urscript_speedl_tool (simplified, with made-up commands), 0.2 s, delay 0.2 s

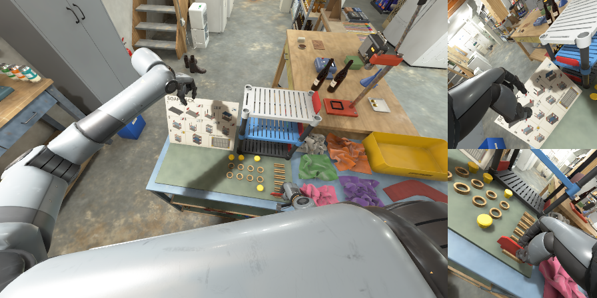R 302 792 206, 0 100 0, 15 0 99, 0, tips 17 38 123, 24 54 124, 6 53 124, -13 40 60. L -150 443 517, 0 100 2, -46 1 -89, 19, tips 17 -22 124, 26 -71 125, 6 -44 75, -13 -40 66. Base. Head -10 59. Camera 856, 0 86 52, 100 0 0

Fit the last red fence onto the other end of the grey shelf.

right: speedl(in_tool([-0.007, 0.001, -0.001, 0.00, 0.00, 0.00]), a=5)
right: rq_move(255)
right: set_thumb([0.000, 0.000, 0.000])
right: set_index([0.000, 0.000, 0.000])
right: set_middle([0.000, 0.000, 0.000])
right: set_ring([0.000, 0.000, 0.000])
left: speedl(in_tool([0.000, 0.000, 0.000, 0.00, 0.00, 0.00]), a=5)
left: rq_move(203)
left: set_thumb([0.000, 0.000, 0.000])
left: set_index([0.000, 0.000, 0.000])
left: set_middle([0.000, 0.000, 0.000])
left: set_ring([0.000, 0.000, 0.000])
set_base([0.000, 0.000, 0.00])
set_head([0.00, 0.00])
